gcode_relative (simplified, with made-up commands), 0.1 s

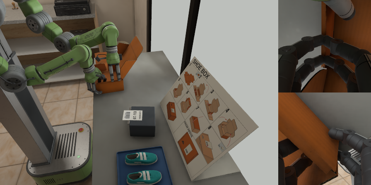R 390 -93 22, 19 9 -98, -64 -75 -19, 15, tips 18 -17 143, 18 14 142, -18 14 144, -18 -9 141. L 486 -96 85, 0 -26 -97, -4 97 -26, 0, tips 18 2 145, 18 -6 147, -18 -6 146, -18 5 146. Base. Camera 483 -938 658, 12 77 -63, 98 -18 -2

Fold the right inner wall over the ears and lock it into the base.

T1 G91 G1 X0.0 Y0.0 Z0.0 A0.0 B0.0 C0.0 S15.3
